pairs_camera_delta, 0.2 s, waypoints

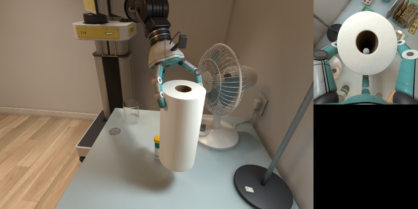R 52 -15 456, 26 96 -2, -96 27 10, 105, tips 0 -64 147, 60 35 147, -42 24 146. Camera 1279, 1 -85 -52

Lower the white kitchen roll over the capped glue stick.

position x=-19 y=-18 z=+31 rotation rx=+0.3 ry=-0.3 rz=+0.4 grip=-15 thumb thumb_x=+0 thumb_y=+3 thumb_z=+0 index index_x=-3 index_y=-5 index_z=+1 middle middle_x=+0 middle_y=+0 middle_z=+0
